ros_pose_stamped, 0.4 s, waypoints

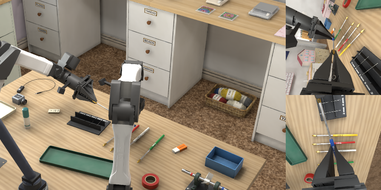R 426 -82 915, 7 13 -99, 99 7 8, 8. L 419 25 943, 8 -94 -34, -22 31 -92, 6. Camera -815 -812 1978, 74 37 -56, 47 -88 3
right_pose: {position: {x: 0.4262, y: -0.0819, z: 0.9148}, orientation: {x: -0.678, y: -0.731, z: -0.071, w: 0.020}}
right_gripper: {position: 0.0076}
left_pose: {position: {x: 0.4190, y: 0.0251, z: 0.9435}, orientation: {x: 0.115, y: -0.810, z: 0.575, w: 0.029}}
left_gripper: {position: 0.0058}

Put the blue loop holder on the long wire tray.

right_pose: {position: {x: 0.4262, y: -0.0818, z: 0.9149}, orientation: {x: -0.678, y: -0.731, z: -0.071, w: 0.020}}
right_gripper: {position: 0.0000}
left_pose: {position: {x: 0.4190, y: 0.0245, z: 0.9450}, orientation: {x: -0.112, y: -0.808, z: 0.563, w: -0.132}}
left_gripper: {position: 0.0038}
